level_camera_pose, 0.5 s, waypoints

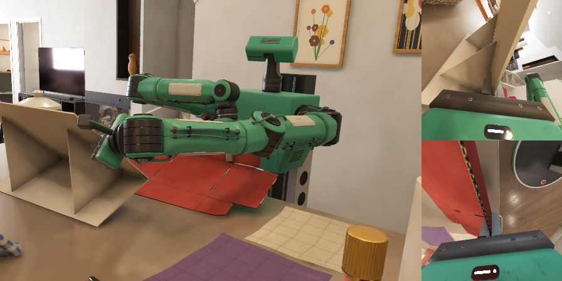R 77 269 1065, 12 96 -24, 50 15 86, 2. L -254 186 800, -64 26 72, 31 -77 55, 3. Base. Camera 1286, 1 20 98, 100 -6 0
R519567516512596476550515586002 L436546450436526572531423555003 B500500500

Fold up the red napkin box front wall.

R520567517512596476550515586000 L436546450436526572531422555000
